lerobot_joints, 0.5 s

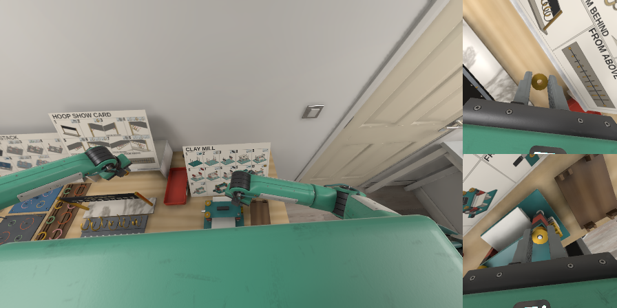R joints 32 26 -76 114 -143 96 107, 359 -49 120, 0 0 -100, -48 -88 0, 24. L joints 54 73 -85 107 -132 62 93, 517 486 183, 27 21 -94, 71 -71 4, 26. Torso joints 908. Base. Camera 129 -2 838, 58 -4 -82, -6 -100 0
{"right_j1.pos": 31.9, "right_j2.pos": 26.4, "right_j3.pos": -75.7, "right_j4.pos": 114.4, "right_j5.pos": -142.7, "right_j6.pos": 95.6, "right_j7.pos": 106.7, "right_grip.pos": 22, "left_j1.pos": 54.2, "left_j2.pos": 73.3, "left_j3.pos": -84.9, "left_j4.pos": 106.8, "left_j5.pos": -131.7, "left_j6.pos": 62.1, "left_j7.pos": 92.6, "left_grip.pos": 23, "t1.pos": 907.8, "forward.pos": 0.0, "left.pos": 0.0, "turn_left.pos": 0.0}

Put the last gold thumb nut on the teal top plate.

{"right_j1.pos": 27.8, "right_j2.pos": 25.5, "right_j3.pos": -71.3, "right_j4.pos": 114.8, "right_j5.pos": -145.4, "right_j6.pos": 97.7, "right_j7.pos": 121.3, "right_grip.pos": 0, "left_j1.pos": 54.2, "left_j2.pos": 73.3, "left_j3.pos": -84.9, "left_j4.pos": 106.8, "left_j5.pos": -131.8, "left_j6.pos": 62.1, "left_j7.pos": 92.7, "left_grip.pos": 0, "t1.pos": 908.0, "forward.pos": 0.0, "left.pos": 0.0, "turn_left.pos": 0.0}
